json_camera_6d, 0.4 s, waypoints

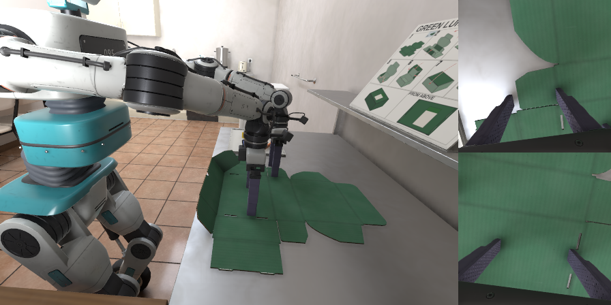R 65 132 676, -4 92 39, -6 39 -92, 127. L 167 60 859, -5 94 35, -6 34 -94, 80. Camera 398, 5 -92 -39
{"right": {"position": [0.065, 0.132, 0.676], "rotation": [0.997, 0.061, -0.038, -0.059, 0.389, -0.919], "gripper": 0.127}, "left": {"position": [0.167, 0.060, 0.859], "rotation": [0.997, 0.062, -0.036, -0.055, 0.344, -0.937], "gripper": 0.080}}

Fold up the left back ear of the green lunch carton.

{"right": {"position": [0.062, 0.145, 0.681], "rotation": [0.998, 0.063, -0.027, -0.049, 0.389, -0.920], "gripper": 0.128}, "left": {"position": [0.168, 0.067, 0.848], "rotation": [0.997, 0.064, -0.037, -0.056, 0.344, -0.937], "gripper": 0.080}}
